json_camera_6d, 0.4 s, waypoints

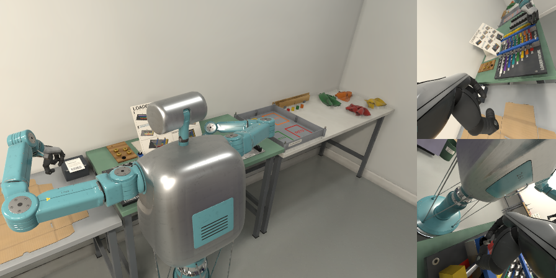R -67 148 1553, -25 78 57, -42 44 -79, 8, tips 18 30 107, 18 62 108, 6 43 67. L -624 125 1207, -5 86 51, -18 49 -85, 17, tips 17 -25 107, 17 -69 108, 6 -44 74. Base. Camera 970, 5 -86 -50
{"right": {"position": [-0.067, 0.148, 1.553], "rotation": [0.871, 0.439, -0.218, -0.422, 0.444, -0.791], "gripper": 0.008, "thumb": [0.018, 0.030, 0.107], "index": [0.018, 0.062, 0.108], "middle": [0.006, 0.043, 0.067]}, "left": {"position": [-0.624, 0.125, 1.207], "rotation": [0.983, 0.130, -0.127, -0.175, 0.491, -0.853], "gripper": 0.017, "thumb": [0.017, -0.025, 0.107], "index": [0.017, -0.069, 0.108], "middle": [0.006, -0.044, 0.074]}, "base": [0.000, 0.000, 0.000]}

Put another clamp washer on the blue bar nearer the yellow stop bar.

{"right": {"position": [-0.067, 0.139, 1.548], "rotation": [0.872, 0.438, -0.219, -0.422, 0.443, -0.791], "gripper": 0.012, "thumb": [0.018, 0.027, 0.108], "index": [0.018, 0.066, 0.108], "middle": [0.006, 0.043, 0.068]}, "left": {"position": [-0.595, 0.116, 1.303], "rotation": [0.996, 0.078, -0.040, -0.074, 0.498, -0.864], "gripper": 0.016, "thumb": [0.017, -0.026, 0.107], "index": [0.017, -0.069, 0.108], "middle": [0.006, -0.044, 0.073]}, "base": [0.000, 0.000, 0.000]}
